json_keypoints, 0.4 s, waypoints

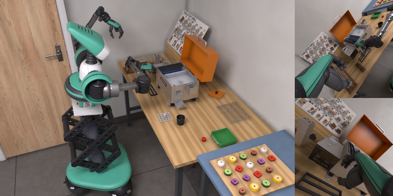R 507 155 141, 34 0 -94, 94 1 34, 36, tips 15 21 125, 24 72 125, 7 72 125, -10 40 66, -21 39 59. L 305 368 402, 0 0 -100, -94 34 0, 35, tips 15 -22 124, 24 -72 126, 6 -72 125, -10 -41 66, -22 -39 60. Base. Camera -44 -1654 1265, 22 78 -58, 95 -30 -4
{"right": {"points": [466.2, 154.6, 253.6, 480.7, 154.6, 131.2, 533.2, 155.3, 150.2], "thumb": [15.2, 21.4, 124.6], "index": [23.8, 72.2, 125.1], "middle": [6.6, 72.3, 125.3], "ring": [-9.9, 40.1, 65.8], "little": [-21.4, 38.7, 59.2]}, "left": {"points": [305.5, 367.9, 521.6, 279.2, 376.8, 401.6, 331.3, 358.2, 401.5], "thumb": [15.3, -21.5, 124.3], "index": [23.8, -71.9, 125.7], "middle": [6.3, -71.8, 125.4], "ring": [-10.2, -40.6, 66.3], "little": [-21.6, -38.7, 59.5]}, "base": [0.0, 0.0, 0.000]}

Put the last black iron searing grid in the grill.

{"right": {"points": [466.5, 156.6, 136.8, 482.3, 157.4, 14.7, 534.3, 159.3, 34.0], "thumb": [15.3, 21.8, 124.6], "ring": [-9.9, 40.1, 65.7], "little": [-21.2, 38.7, 59.2]}, "left": {"points": [305.5, 367.5, 521.9, 279.1, 376.4, 402.0, 331.3, 357.7, 401.9], "thumb": [15.4, -20.9, 124.4], "index": [23.7, -72.0, 125.7], "middle": [6.3, -71.9, 125.3], "ring": [-10.2, -40.7, 65.8], "little": [-21.3, -38.7, 59.6]}, "base": [0.1, 0.0, 0.000]}
